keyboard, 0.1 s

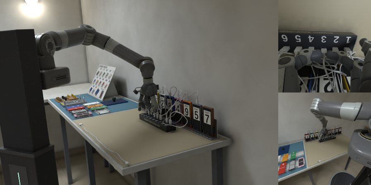R 37 469 1773, 2 100 6, -44 -4 90, 8, tips 0 -17 159, 30 95 176, 0 14 161, -30 94 176. Base. Camera 537, -1 19 98, 100 7 0

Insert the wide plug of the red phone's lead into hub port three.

> f3 x8
